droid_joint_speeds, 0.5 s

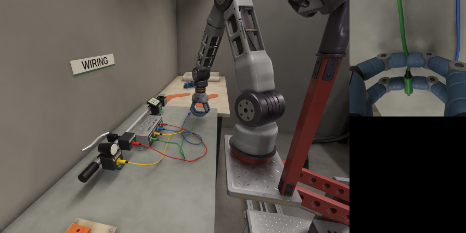R joints 53 22 132 1 26 -41, 531 -315 32, 1 0 -100, 98 -21 1, 0, tips 19 -5 128, 18 4 128, -18 11 128, -18 -10 128. Torso joints 387. Base. Camera 452 629 469, 22 -88 -42, -97 -22 -3

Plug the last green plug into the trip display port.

[-0.06, -0.17, -0.07, 0.00, 0.24, -0.98, 1.00, 0.000, 0.000, 0.000, 0.000, 0.000, 0.000, 0.000, 0.000, 0.000, 0.000, 0.000, 0.000, 0.000, 0.000, 0.000, 0.000]
